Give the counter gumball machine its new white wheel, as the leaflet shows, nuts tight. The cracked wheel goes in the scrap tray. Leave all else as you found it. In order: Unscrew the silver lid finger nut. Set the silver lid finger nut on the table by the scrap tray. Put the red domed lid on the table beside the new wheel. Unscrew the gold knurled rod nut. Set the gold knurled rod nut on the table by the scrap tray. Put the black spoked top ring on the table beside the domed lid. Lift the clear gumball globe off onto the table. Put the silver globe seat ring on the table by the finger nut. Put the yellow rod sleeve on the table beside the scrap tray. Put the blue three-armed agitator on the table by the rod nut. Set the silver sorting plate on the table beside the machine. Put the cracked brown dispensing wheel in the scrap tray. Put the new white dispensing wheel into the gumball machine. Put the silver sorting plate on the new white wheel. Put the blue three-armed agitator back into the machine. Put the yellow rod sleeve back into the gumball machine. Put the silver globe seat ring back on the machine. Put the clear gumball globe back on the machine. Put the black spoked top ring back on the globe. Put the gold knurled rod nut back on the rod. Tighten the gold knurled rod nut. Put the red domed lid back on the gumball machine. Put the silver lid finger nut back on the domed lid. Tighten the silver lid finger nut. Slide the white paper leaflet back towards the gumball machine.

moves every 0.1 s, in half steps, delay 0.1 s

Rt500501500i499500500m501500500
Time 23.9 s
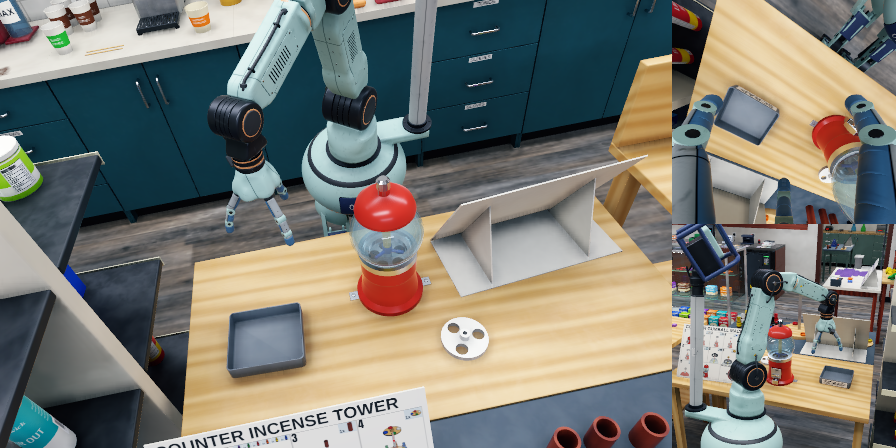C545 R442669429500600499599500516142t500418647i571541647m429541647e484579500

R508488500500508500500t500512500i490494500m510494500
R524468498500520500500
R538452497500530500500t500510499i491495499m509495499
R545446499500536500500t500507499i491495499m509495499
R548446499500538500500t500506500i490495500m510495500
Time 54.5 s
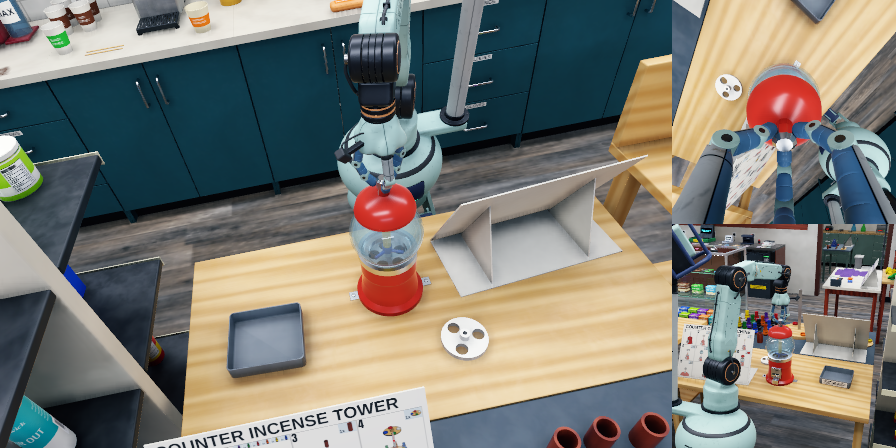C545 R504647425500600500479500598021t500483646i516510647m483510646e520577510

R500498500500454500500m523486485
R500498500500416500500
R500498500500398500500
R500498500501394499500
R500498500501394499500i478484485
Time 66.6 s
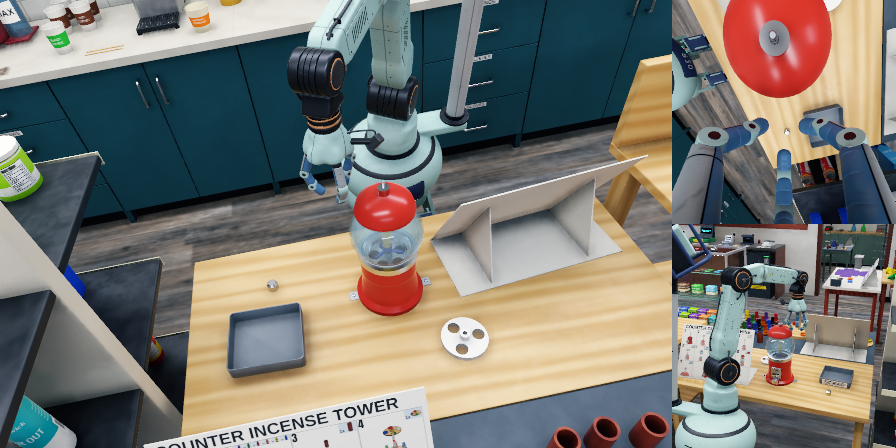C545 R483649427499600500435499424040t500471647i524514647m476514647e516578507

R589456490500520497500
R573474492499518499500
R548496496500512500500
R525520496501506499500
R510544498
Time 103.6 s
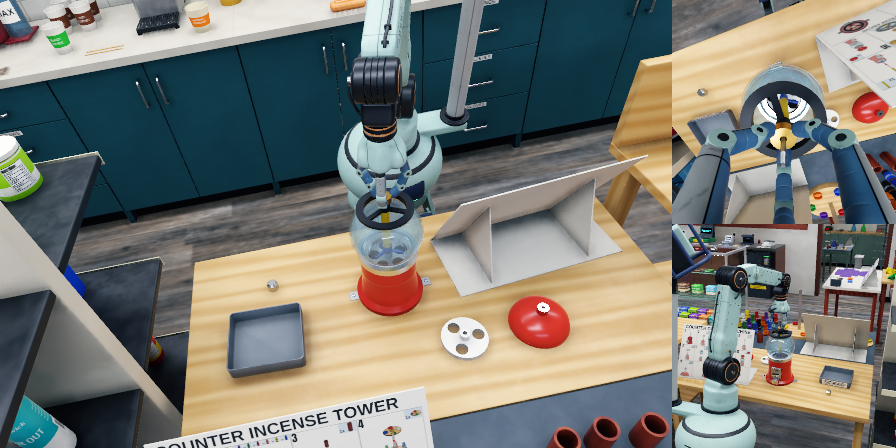C545 R505656426500600500584500446023t500481646i517509646m483510646e519577509

R498498496500394500500
R498498496500394500500
R498496496499394499500
R498496496499392499500
R500494497499392499500
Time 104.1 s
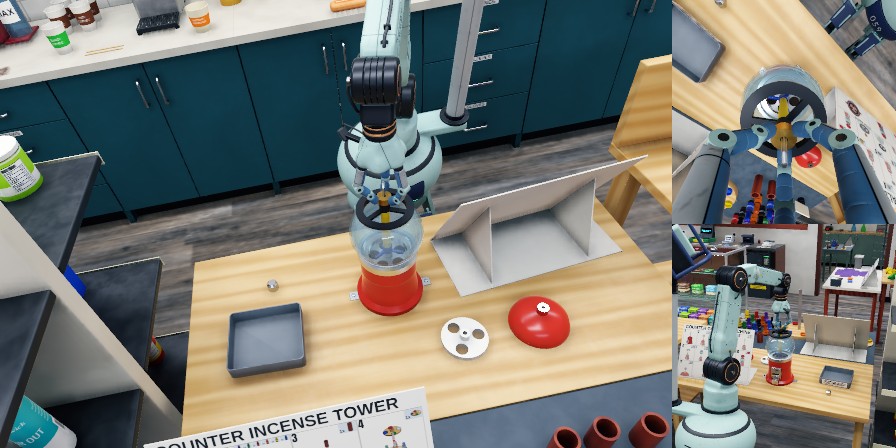C545 R504656426500600500591500541023t500481645i517509646m483510646e519577509

R500492497500400500500
R500494497500438500500
R500494497500478500500i477487486m522485486
hold
hold
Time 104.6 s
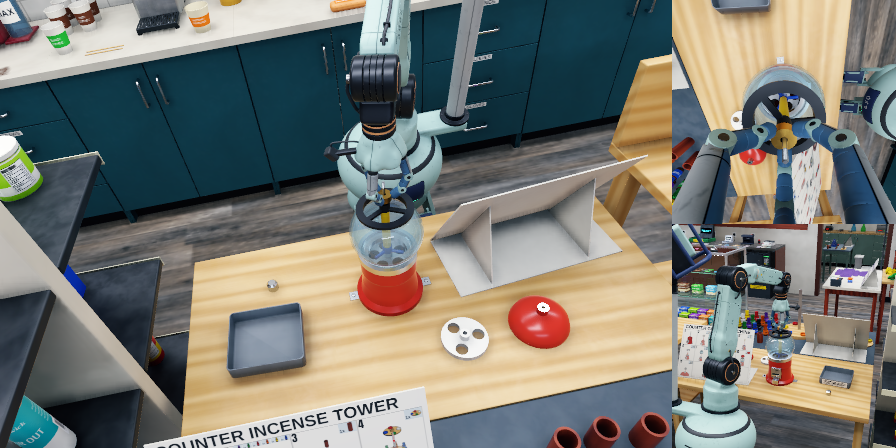C545 R504655425500600501544499590023t500482645i517509646m483511646e519577509

hold
R500476500
R501452499
R501436499
R499430499500502500500t500516492i479489488m520487488
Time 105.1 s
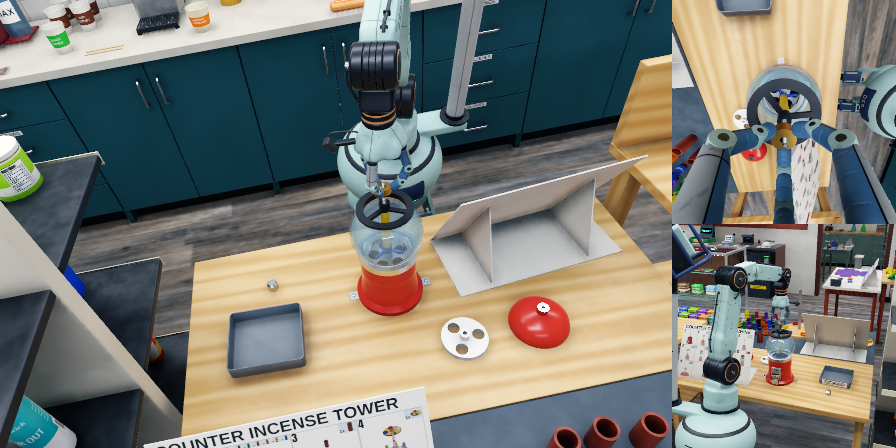C545 R504646425500600500544500590023t500482645i517509646m483510646e520577510

R492438500500512500500t500514493i481490489m518488489
R482456502500522500500t500516492i479489488m520487488
R468480505500530500500t500518491i477488486m522486486
R458500507500536500500m523486486
R458516507500536500500
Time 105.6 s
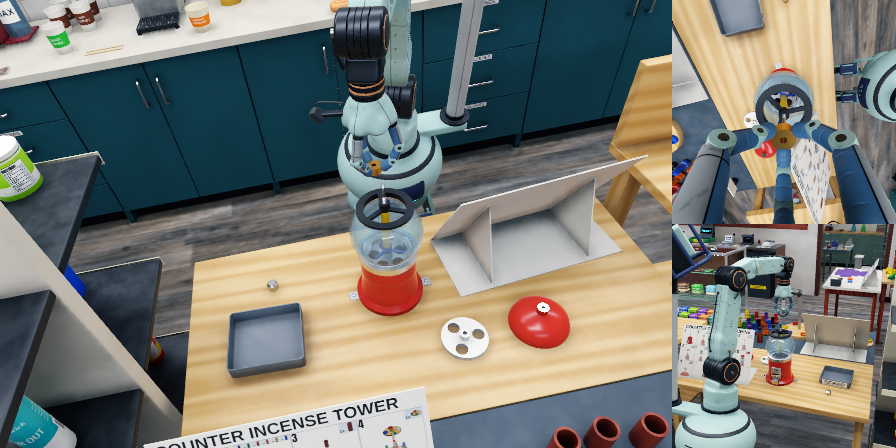C545 R498637426500600500562500578023t500482645i516510646m482510646e519577510

R459526505500536500500i478487486
R462530505501538501500
R463534507501538501500
R468536505500536500500
R470536505500536500500
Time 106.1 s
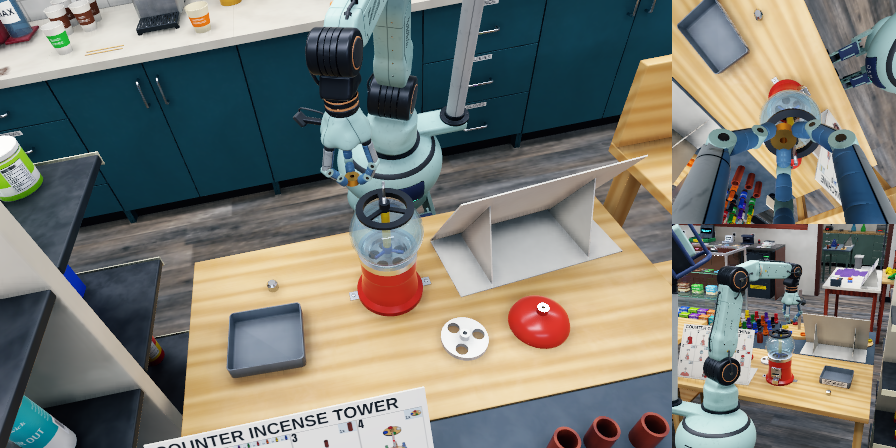C545 R488645428501600500585499552023t500482645i516509646m482510646e517577509

R470538505500536503500
R470540505500536503500
R475540504500536500500
R475542504500536500500
R475542504499536501500
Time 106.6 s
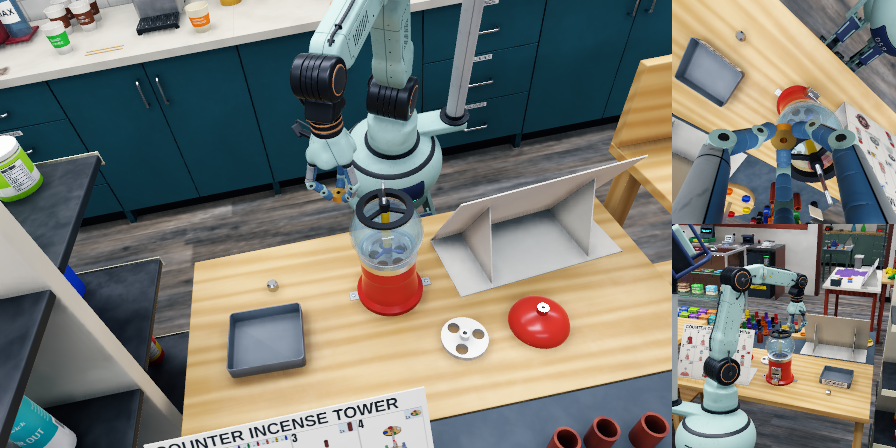C545 R481655429501600500597499524023t500482645i516509646m482510646e516578507

R476542505499536501500
R479542505500536500500
R477544503501536501500
R479542502501536501500
R479544502500538500500
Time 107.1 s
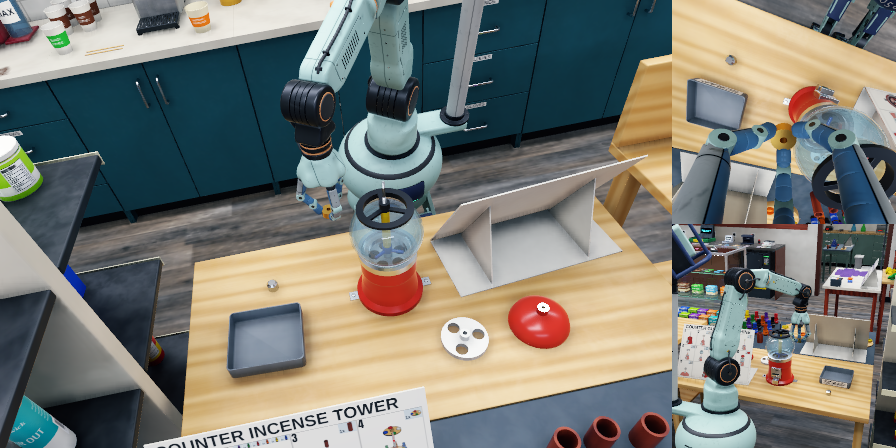C545 R474667430500600500599500490023t500482645i516509646m482510646e513579504

R480544503499536501500
R479544505499536501500
R480542503500536500500
R480544503500536500500
R480546503500536500500
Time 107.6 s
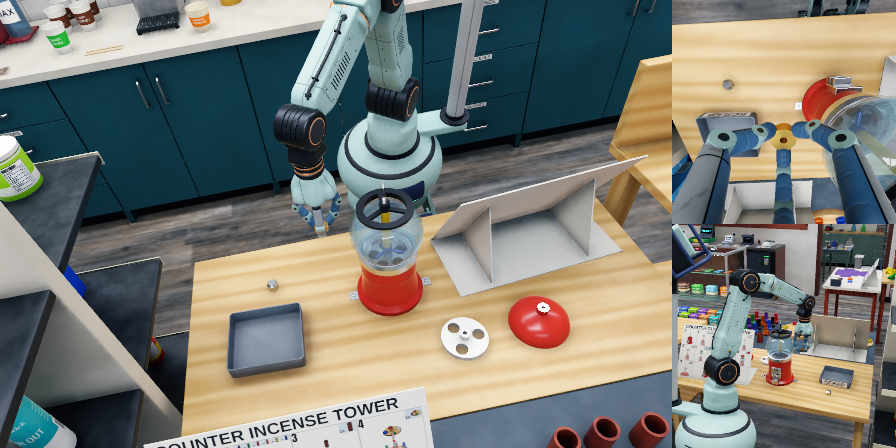C545 R469679431500600500590500456023t500482645i516509646m482510646e510581499

R483544503500536500500
R483546503501536501500
R483546503500536503500
R483546503499538501500
R483546503500538500500
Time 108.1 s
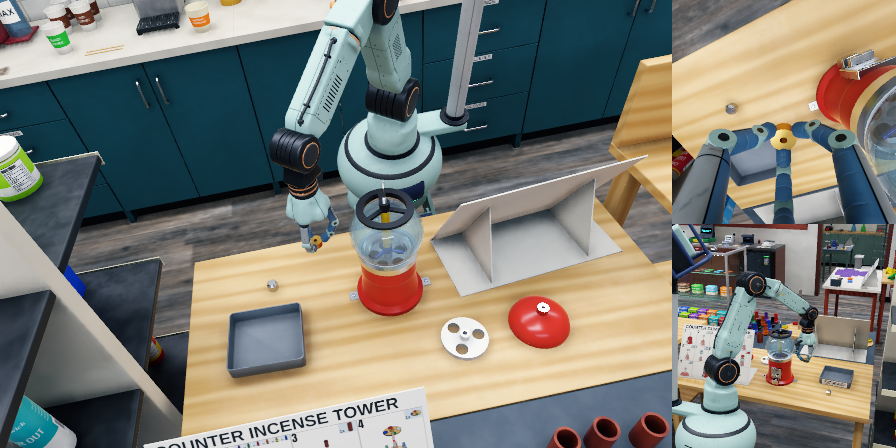C545 R464692431500600500570500429023t500482645i516509646m482510646e506584494

R483546503500536500500
R484546502500536500500
R484546502499536501500
R484546502499536501500
R486546503500536500500
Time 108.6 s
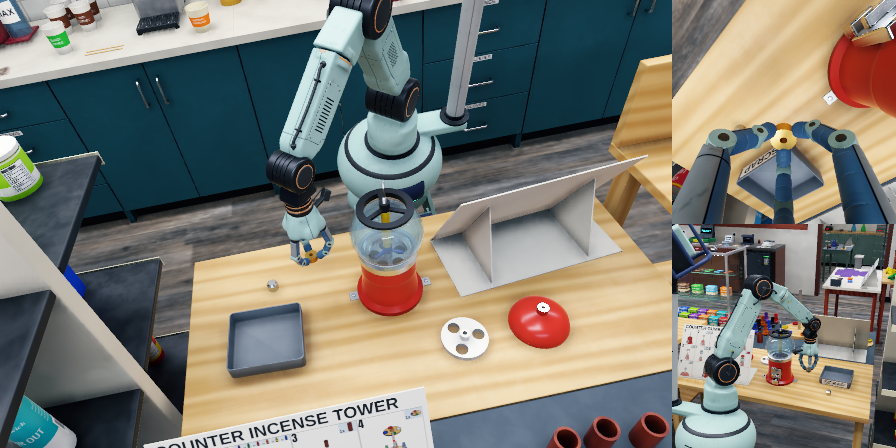C545 R460704432500600500542500409023t500482645i516509646m482510646e501589488

R486546503500536500500
R487546502500538500500
R487546502500536500500
R487544502501532501500
R490536502500528503500
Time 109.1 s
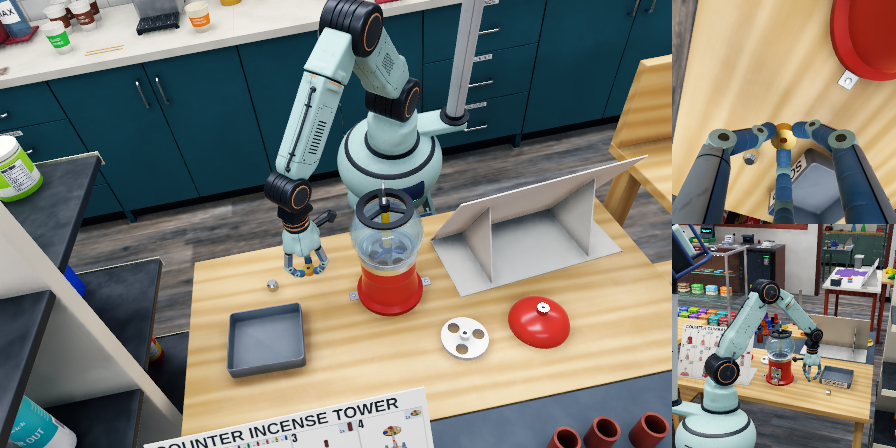C545 R455718433500600500506500400023t500482645i516509646m482510646e495595481

R496520502499518501500
hold
R500500500
hold
hold
R501520501
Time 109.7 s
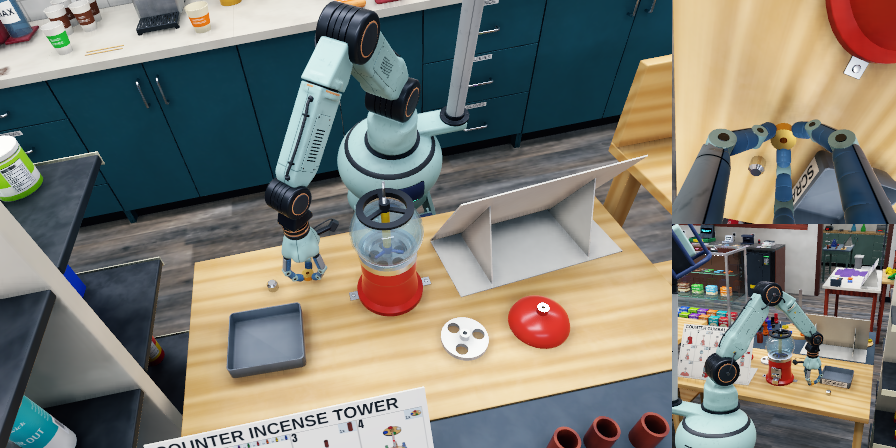C545 R455721433500600500498500400023t500482645i516509646m482510646e494597480

R501538501
R503538500
R503530500
R501522501
R500516500
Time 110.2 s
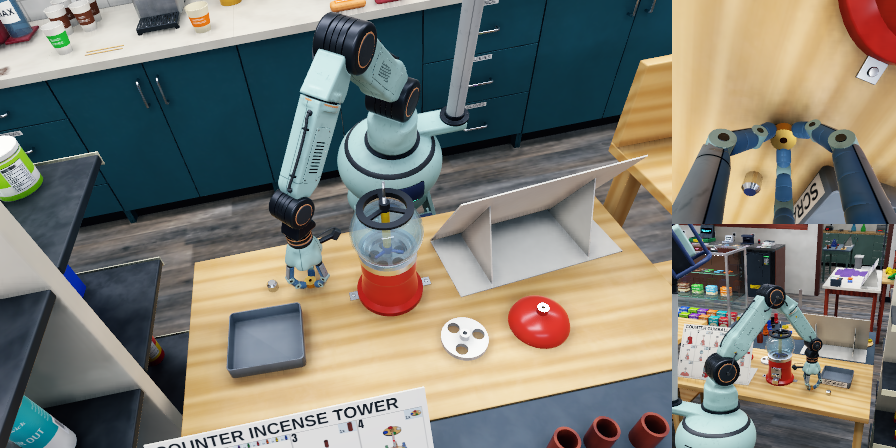C545 R455730433500600500498500400023t500482645i516509646m482510646e492601476

R500508500
Ri479487487m523488486
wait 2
Rt500509496i489494495m512493495
Rt500499500i499500500m500500501
Rt500498500i502501500m498501500
Rt500496500i503502500m497502500
Rt500494500i506504500m495504500
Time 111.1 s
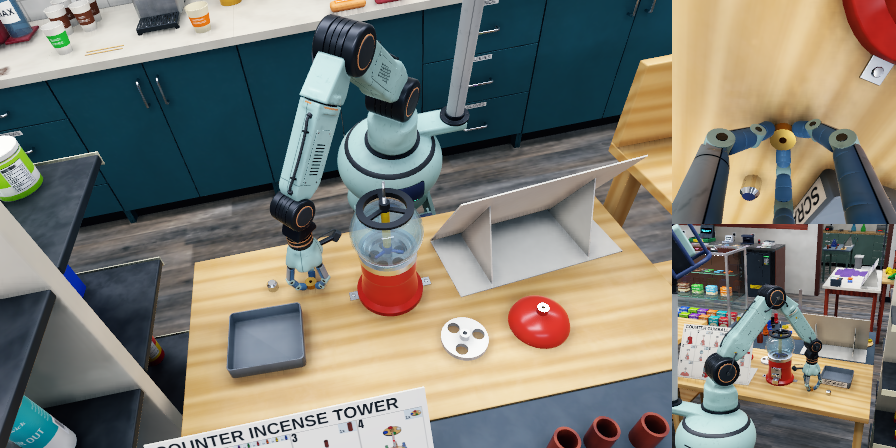C545 R455730433500600500498500400027t500479646i518510646m481510646e491601476

Rt500493501i507505501m494504501
Rt500493501i507505501m493505501
Rt500494501i506504501m493504501
Ri505503501m494504501
Ri504503501
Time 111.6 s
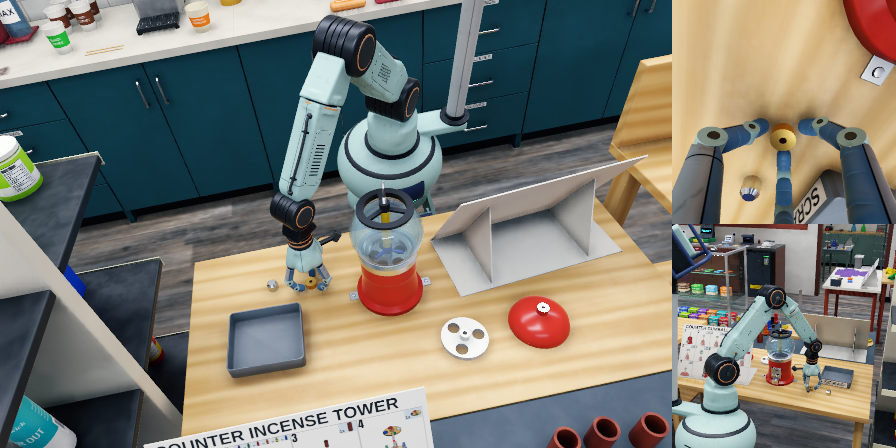C545 R455730433500600500498500400040t500471646i524514646m476514646e491601476

R500488500t500502499i498499499m503499499
R500462500t500511497i488493496m513493496
R500434500500504500500t500518493i478487490m522487490
R501412501500514500500t500517493i479488489m521488489
R503400500500522500500t500491504i510506505m490506505
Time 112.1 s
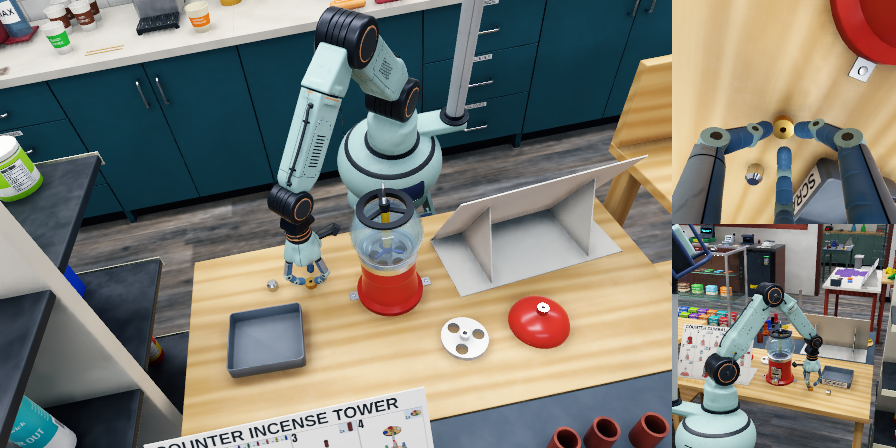C545 R455722433500600500497500400020t500481643i515509642m486509642e494597479

R504396498501526499500
R511394497501526499500t500487505i516509507m484509507
R520394497503526500500
R527394495501526501500t500500499
R532398495500526500500
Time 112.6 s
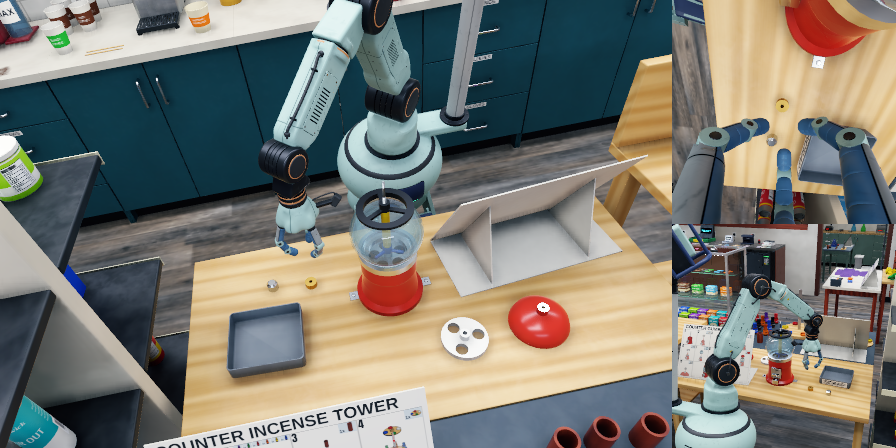C545 R458694433500600500474500403039t500472647i524514646m476514646e503586492

R539400493500528500500t500499500
R546404492501528499500
R555406488501526499500
R560412488501526499500
R565418490501526499500
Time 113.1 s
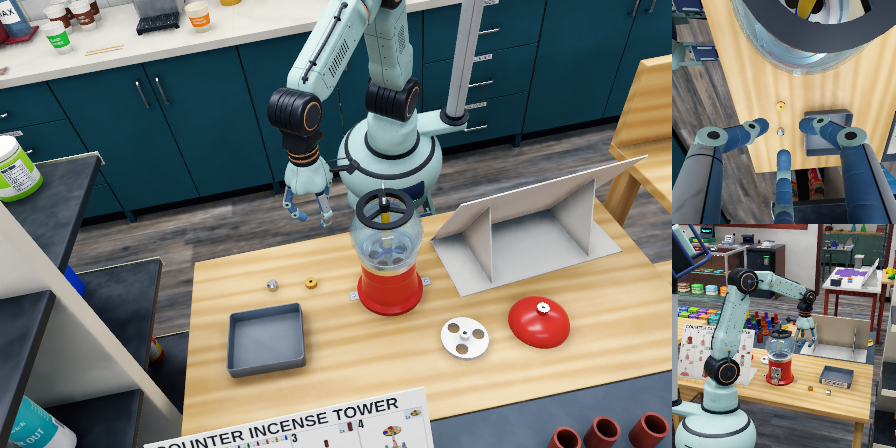C545 R470667431499600500451499413041t500472646i525514646m476514646e512580502

R569422488500526500500
R576424486500526500500
R582428486501528499500
R583438488501526499500
R579452486500524500500
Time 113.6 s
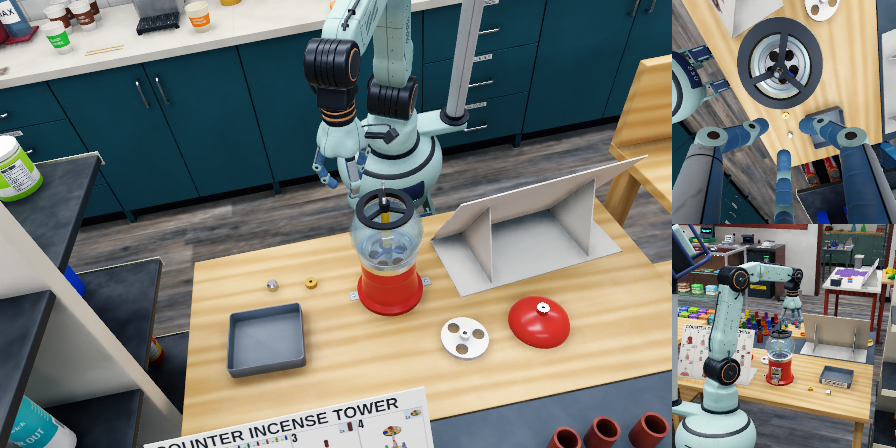C545 R492644427499600500429500430041t500472646i525514646m476514646e518577510

R565472490499518499500
R542496493500512497500
R523528497
R508560497
R501576499
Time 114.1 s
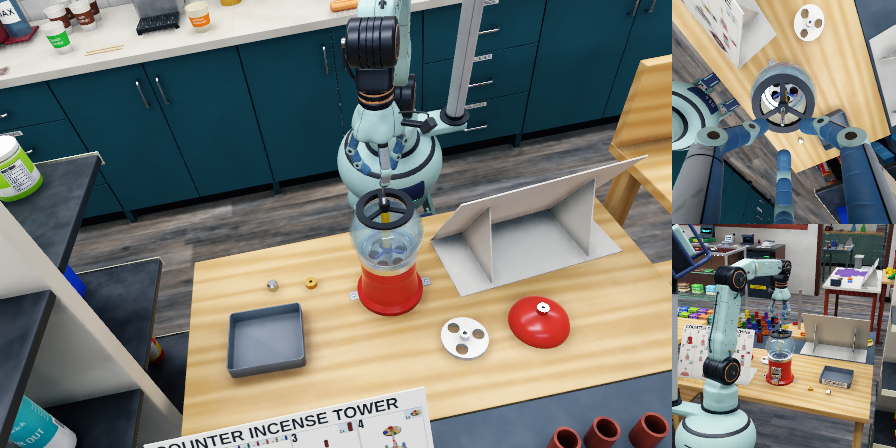C545 R504643425500600500421500439041t500472646i525514646m476514646e520577510

R499580501
R499568501
R500550500
R500528500
hold
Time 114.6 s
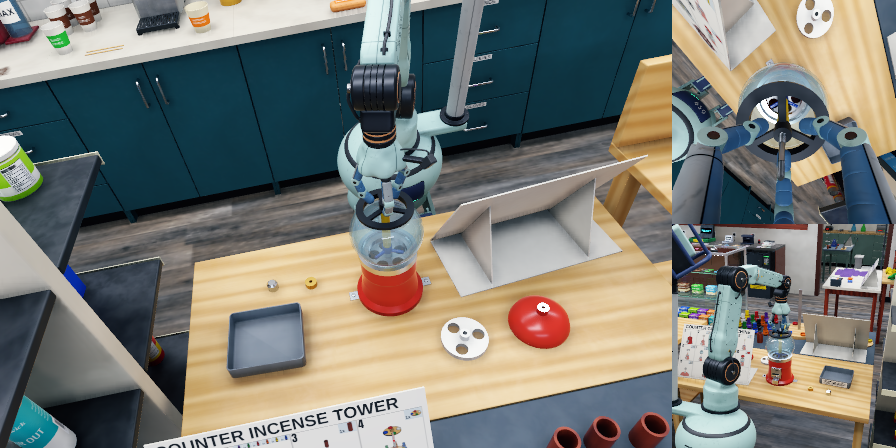C545 R504661425500600500421500439041t500472646i525514646m476514646e519578508

R500502500
R500500500500502500500
hold
hold
Rt500504500i496498500m504498500
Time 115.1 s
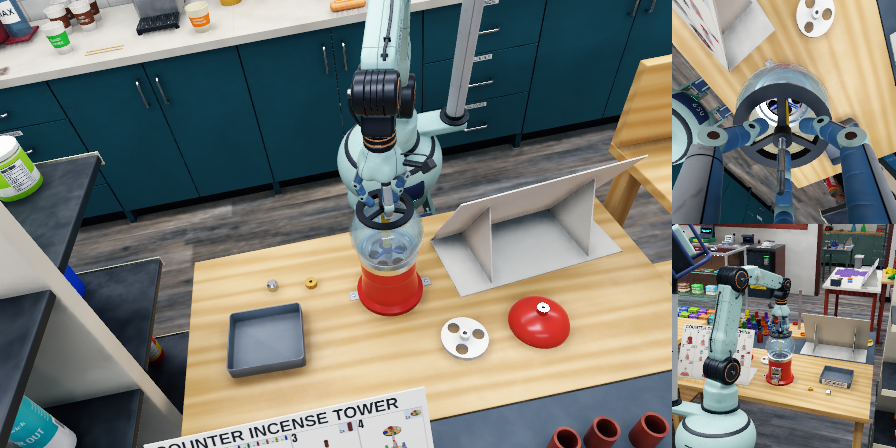C545 R504661425500600500420500440041t500472646i525514646m476514646e519578508

hold
Rt500504500i496498500m504498500
Rt500504500i496498500m504498500
Rt500504500i496498500m504498500
Rt500504500i496498500m504498500
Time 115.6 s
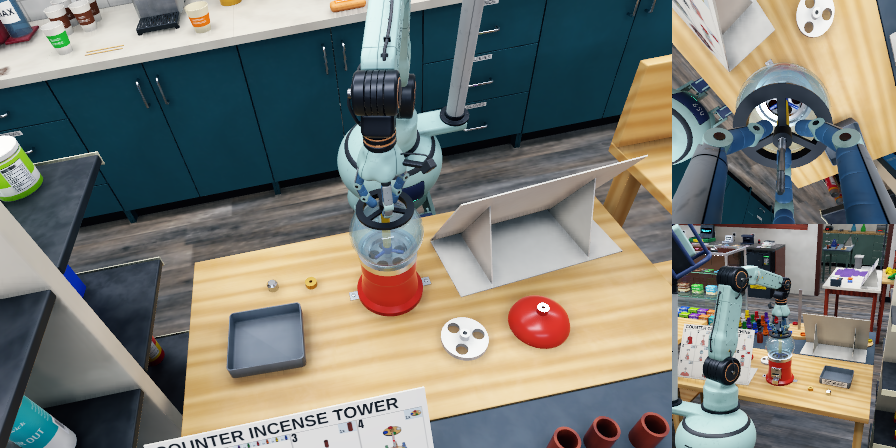C545 R504661425500600500420500440028t500478646i519511647m481511647e519578508

Rt500504500i496498500m504498500
Rt500504500i496497500m504497500
Rt500504500i496497500m504497500
Rt500500501i496497500m504497500
Rt500504499i495497498m505497498
Rt500512494i485492491m515492491
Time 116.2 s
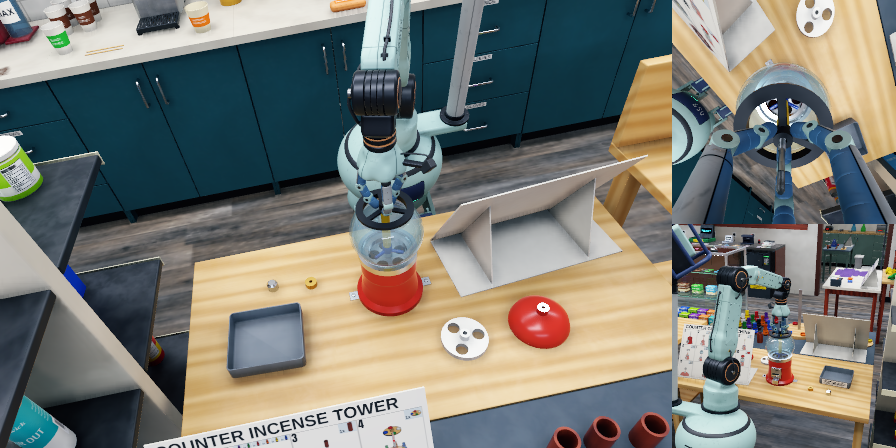C545 R504661425500600500420500440018t500482647i514508647m486508647e519578508

Rt500520489i477487484m523487484
Rt500521488i475486482m525485482
hold
Rm523485483
R500496500i477485483
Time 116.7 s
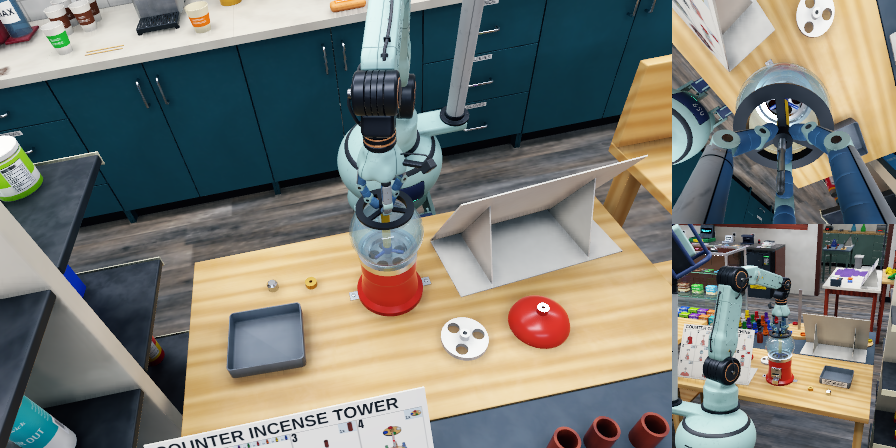C545 R504661425500600500420500440014t500484646i512508646m488508646e519578508

R500476500
R500452500
R500428500
R500414500
R500416500
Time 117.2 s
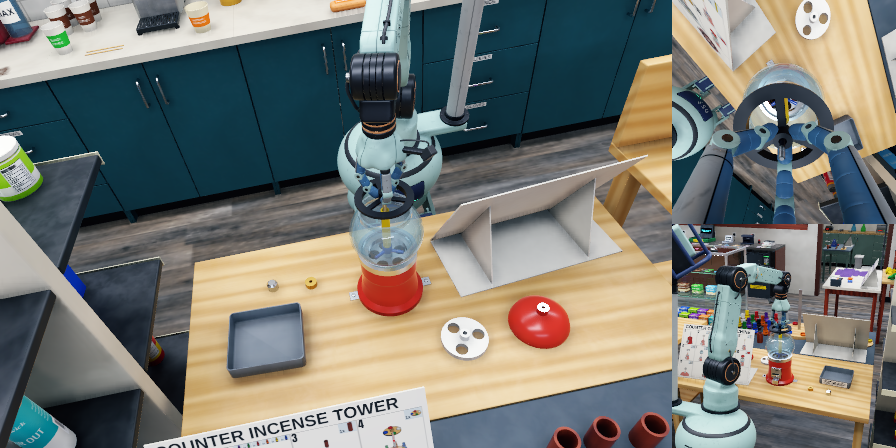C545 R504650425500600500420500440014t500484646i513507646m488508646e520577510

R501426499
R515450495m522484483
R535474492
R566492485
R593504480500498500500
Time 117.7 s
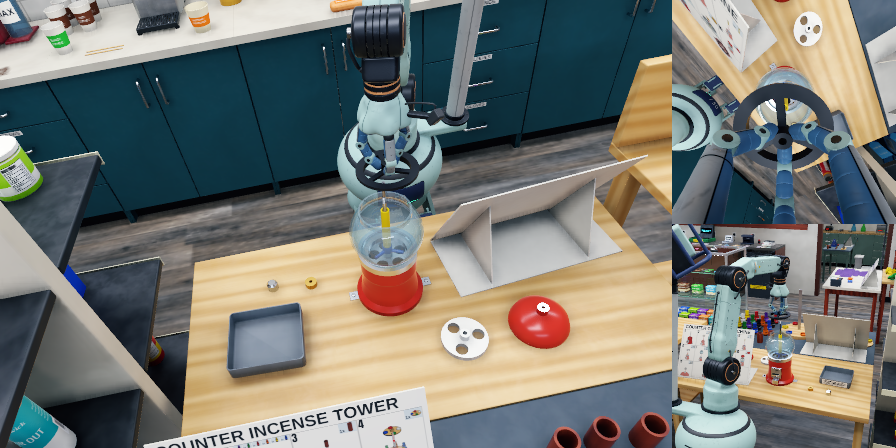C545 R509635424500600500420500440014t500484646i512507646m488508646e520577509

R605516479
R608522478
R605528479
R607532480
R607536480
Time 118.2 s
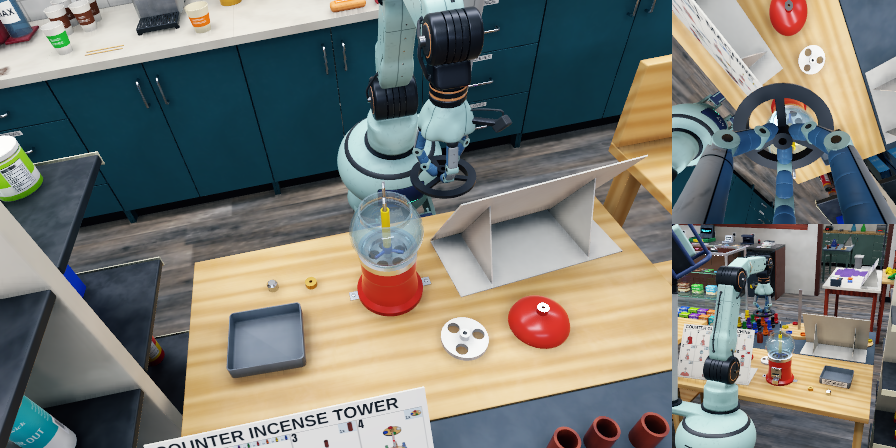C545 R538640418499600500421500439014t500484646i512507646m488508646e524580503

R604540480m522483483
R601544480
R600546479499498499500
R597552479
R596556480
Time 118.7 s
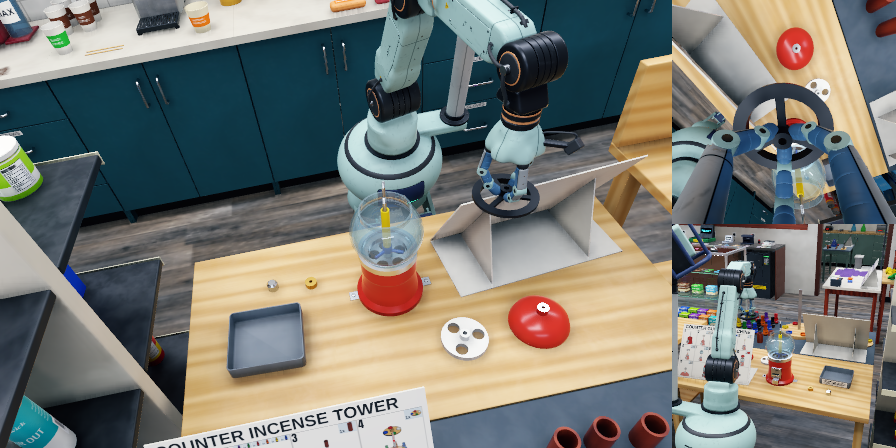C545 R565652413499600500421500438014t500484646i512507646m488508646e534586491

R594560482
R590564483
R586568482
R586574482
R583578482i478485484m521483484
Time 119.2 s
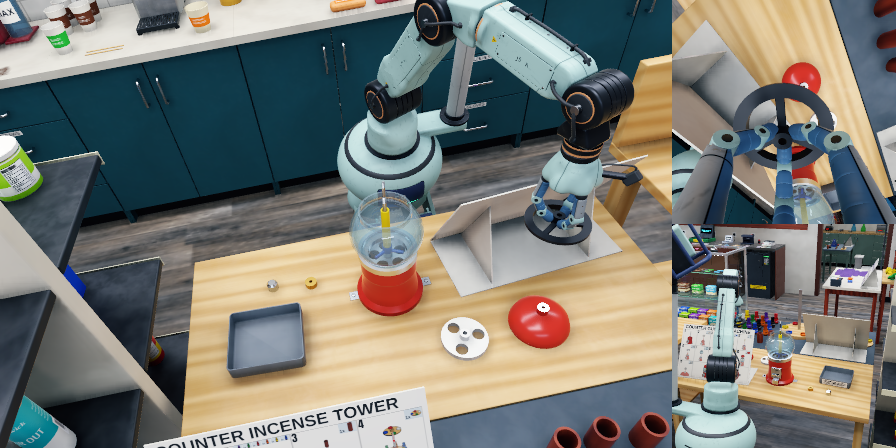C545 R590669408500600500421500438014t500484646i512507646m488508646e547598480

R576580484499498499500
R570586487
R565590487
R558594488
R552600489
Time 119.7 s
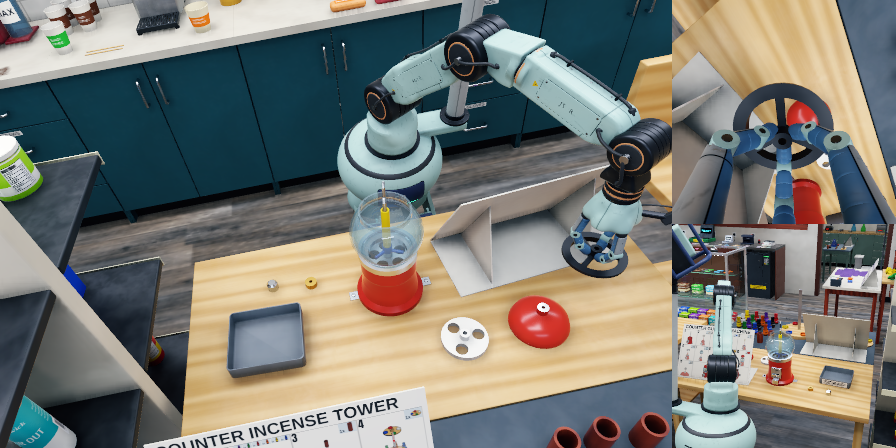C545 R608689404500600500422500438014t500483646i512507646m487507646e558611473

R542602490
R532602492
R521584495
R510558498
R503530500
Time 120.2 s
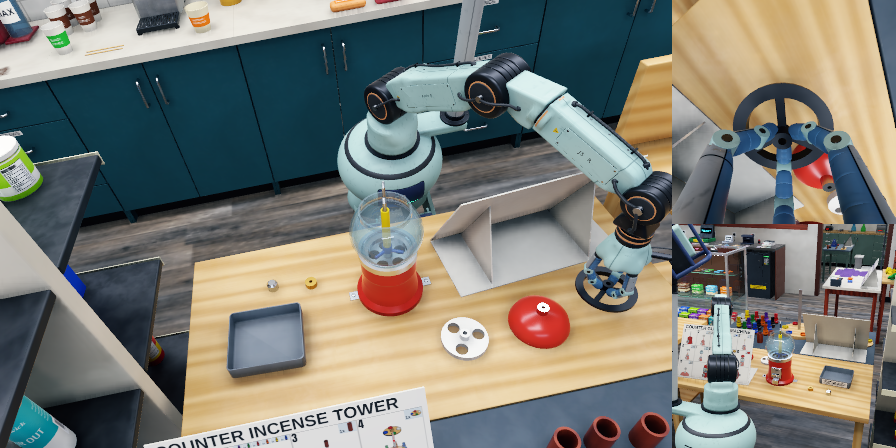C545 R619716402500600500422500438014t500483646i512507646m487507646e567629466

R499510499500498500500
R499500499
R500500500500500500500
hold
hold
R499518499501500499500
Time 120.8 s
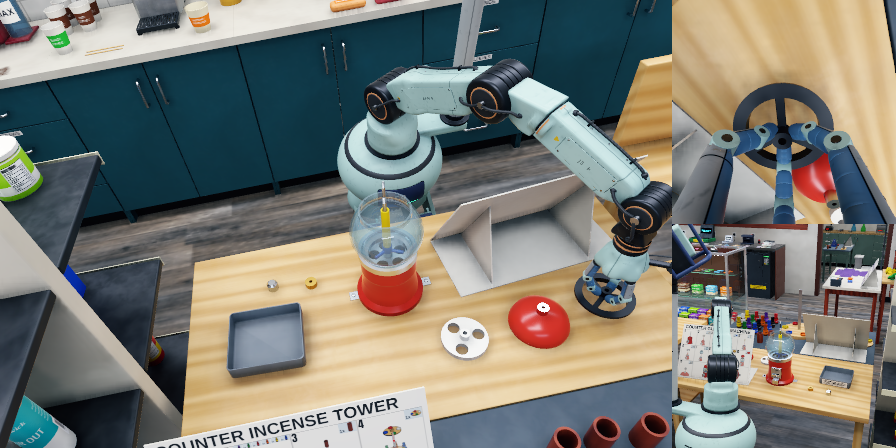C545 R619719402500600500422500437014t500483646i512507646m487507646e567630466

R497538497504500496500
R497542497504500496500t500521488i479484484m520482484
R499530499503500497500
R500522500
R500518500
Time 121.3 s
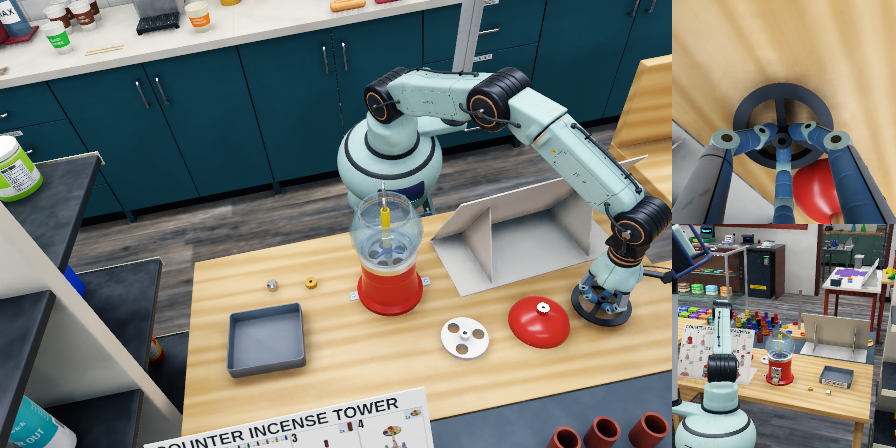C545 R619726402502600503422503437015t500483646i513507646m487507646e567634464

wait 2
Rt500511494i489492493m511491493
Rt500501500i499500500m501500500
Rt500498500i502501500m498501500
Rt500496500i503502500m497502500
Rt500490500i510506500m490506500
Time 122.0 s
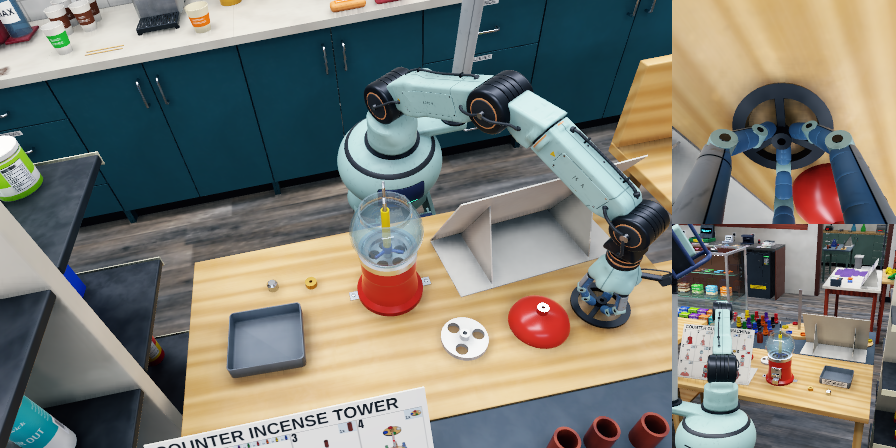C545 R619728402503600503422504437019t500480647i514508646m485508646e568635464

Rt500490500i512507500m489507500
Rt500495500i508505501m492505501
Rm497502501
hold
R500498500
R500488500
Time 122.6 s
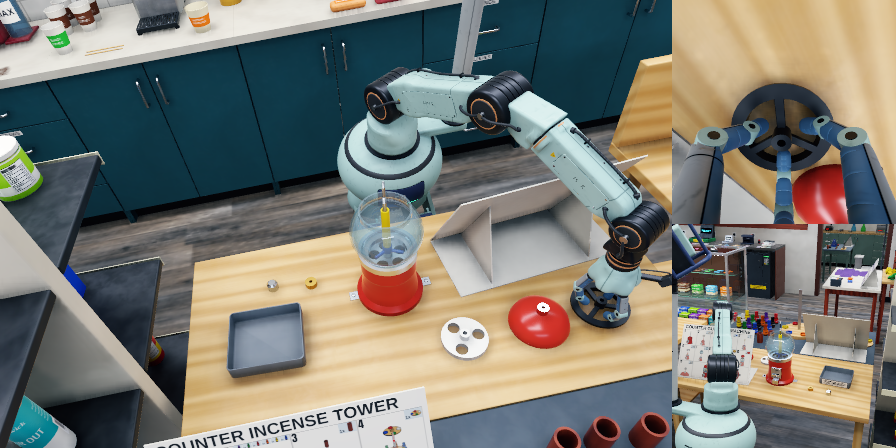C545 R619728402502600503422504437041t500472646i525514647m475514647e568635464

R500472500
R500462500
R500464500
R500474500
hold
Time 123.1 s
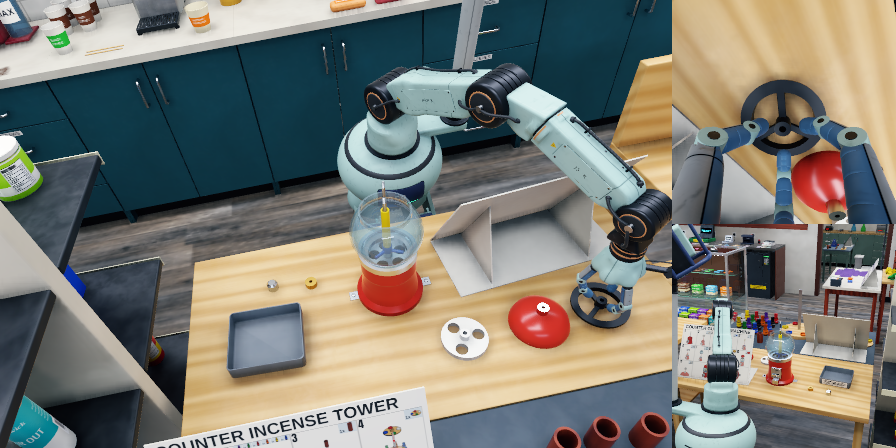C545 R619721401503600503422504437041t500472646i525514647m475514647e567631465

R500498500
hold
hold
hold
R484478502t500488500i510506500m490506500
R466452507t500476500i520512500m479512500
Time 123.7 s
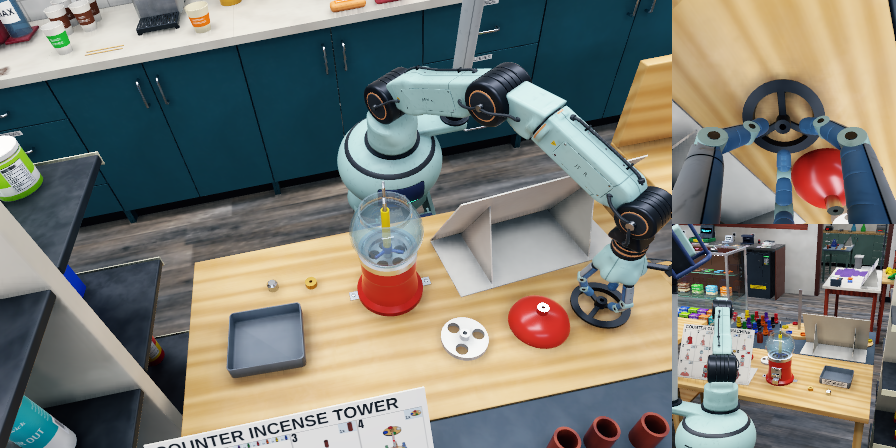C545 R618718402502600503422504437046t500469647i527515647m473515647e566629465

R451428511t500467500i529517500m471517500
R441418513t500470500i528516500m472516500
R435412513m482511499
R432412513
R431416515500500503500
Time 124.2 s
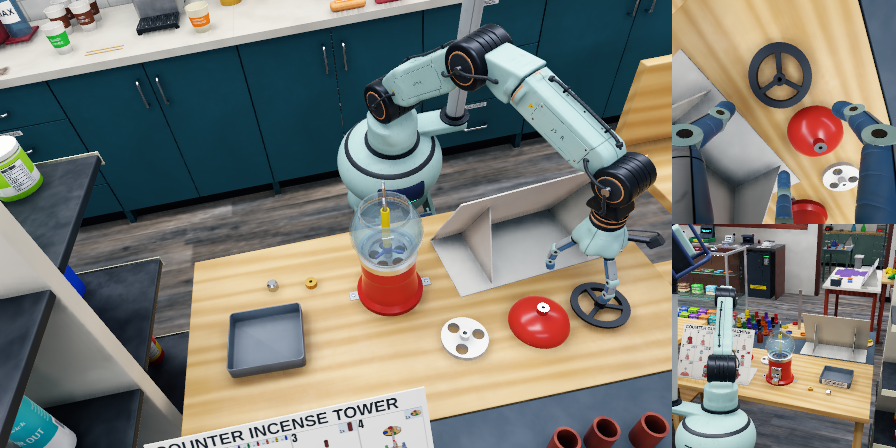C545 R602697405503600502422504437123t500430647i561535647m440535647e554609472

R428418515
R425418515
R425422515
R423422515
R420422515
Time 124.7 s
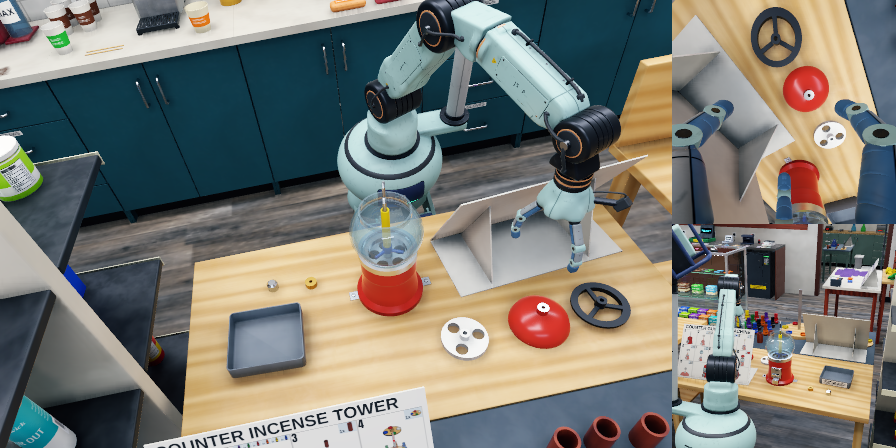C545 R582675409502600502422503437125t500430647i561535647m439535647e541594483

R418426517
R418430517
R417432515499500501500
R414434515
R413438517
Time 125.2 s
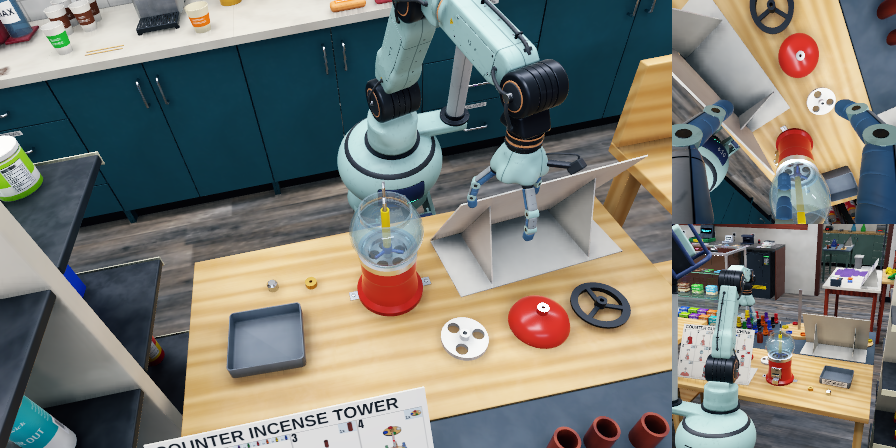C545 R562658413502600501422502437125t500430647i561535647m439535647e532585492

R410440520
R407444520
R406448518
R400454518500500503500
R399460520
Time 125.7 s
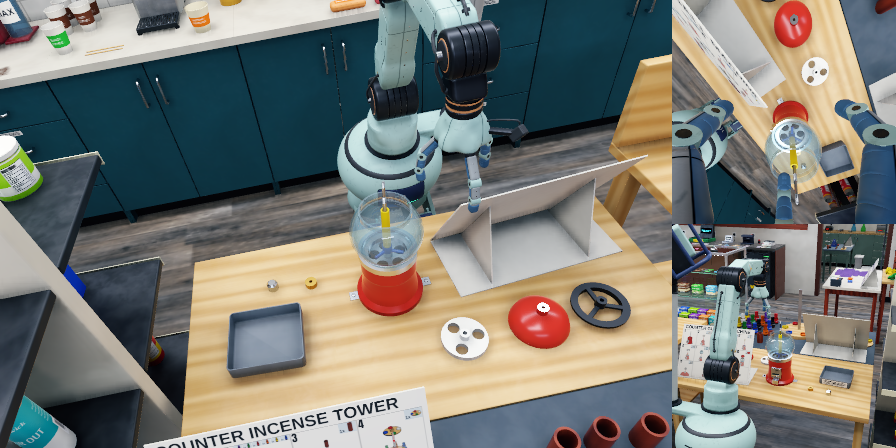C545 R534642419502600500422502437125t500430647i561535647m439535647e523579505

R399468520
R399478520
R400494518
R411510518
R445526512500500503500
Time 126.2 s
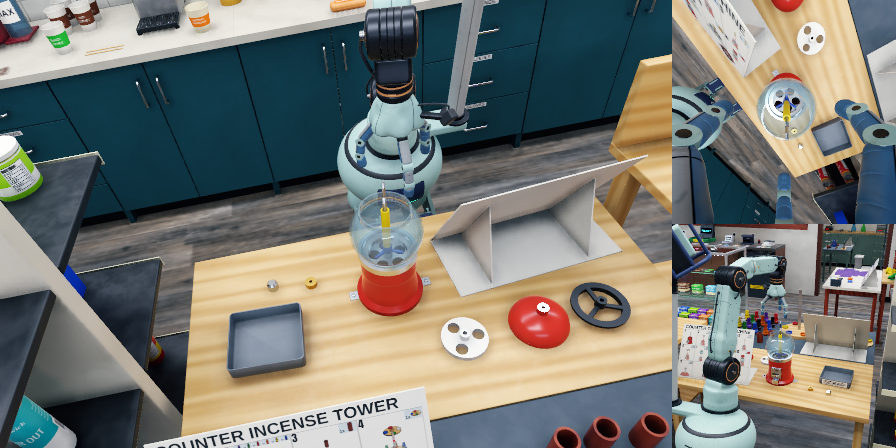C545 R510637424501600500422501437125t500430647i561535647m439535647e520577510

R475542504
R492566500
R497586500
R500588500
R501582501
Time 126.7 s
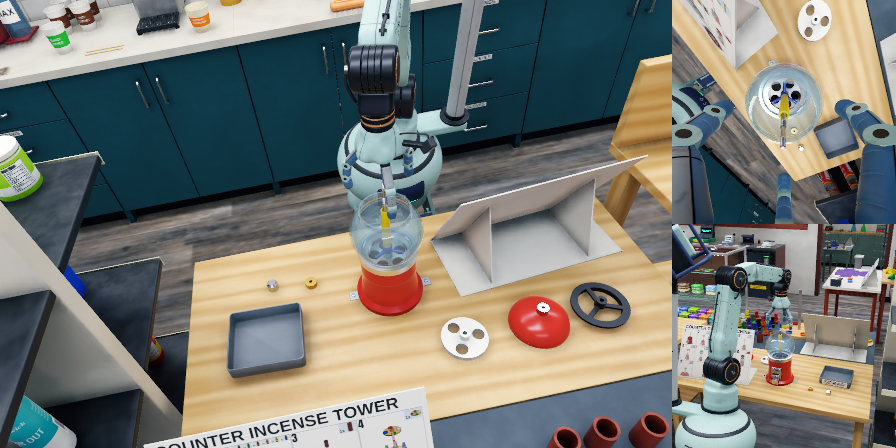C545 R504656425500600501422501437125t500430647i561535647m439535647e519577509

R501562501
R500542500
R500520500
hold
R500500500
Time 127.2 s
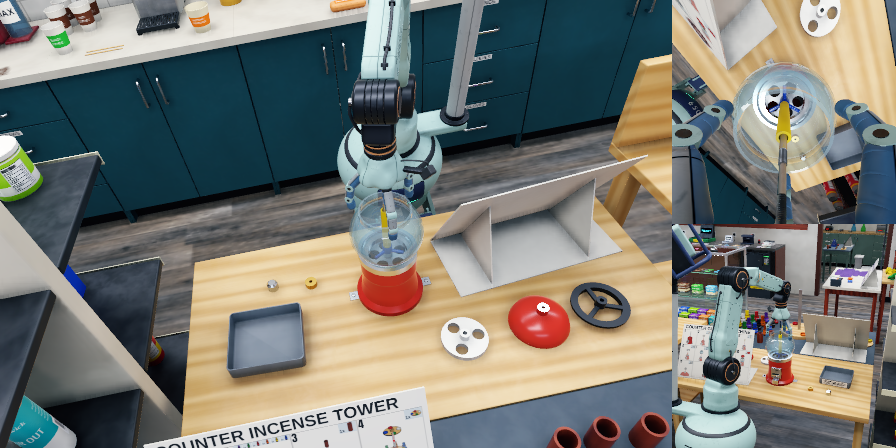C545 R504666426500600500422500437125t500430647i561535647m439535647e519578507

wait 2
Rt500507500i497498500m504497500
hold
Ri497498500
Rt500501500i496498500m504498500
Rm504498500
Rt500501500i496498500m504498500
Rt500502500i496498500m504498500
